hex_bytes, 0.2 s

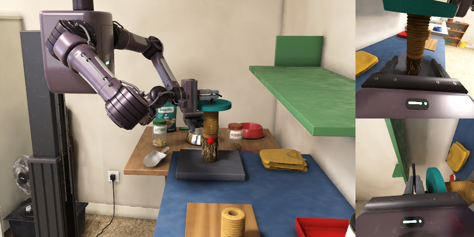R 133 252 1259, 97 0 26, 0 100 0, 6. L 108 409 1368, 28 20 -94, -96 0 -29, 90. Base. Camera 556, 0 26 96, 100 0 0

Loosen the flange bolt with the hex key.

7DF7F385D7FD643813FFF8008008008008008002FA800800800
